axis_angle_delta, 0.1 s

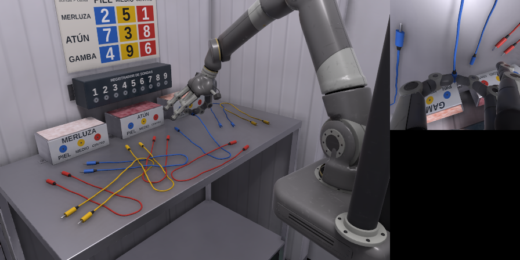R 703 28 62, 34 23 -91, 1 97 25, 4, tips 0 -15 159, 30 100 174, 0 12 160, -30 104 172. Base. Camera -266 682 475, 76 -52 -39, -58 -82 -2

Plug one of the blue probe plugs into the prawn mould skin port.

position: 1.2 -1.7 -0.3; rotation: 0.88 0.09 0.47 11.4; gripper: 0.0; thumb: 0.0 1.6 -1.1; index: 0.0 -0.1 0.1; middle: 0.0 -2.4 -1.7; ring: 0.0 -0.6 0.3
base: 0.0 0.0 0.0
